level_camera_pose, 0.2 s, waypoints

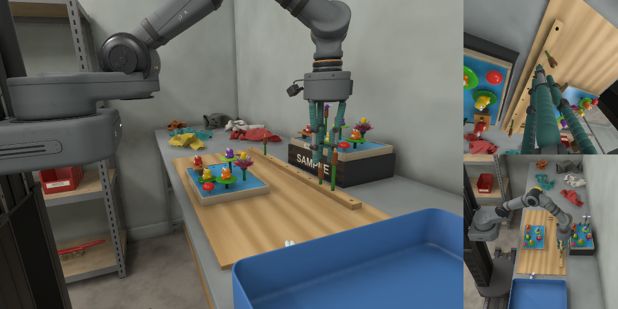R 215 183 613, -1 100 0, -6 0 -100, 25. Base. Camera 279, -1 26 96, 100 5 0
R554546403499600500494500400025 B500500500

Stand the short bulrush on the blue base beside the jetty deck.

R554548403499600500494500400025
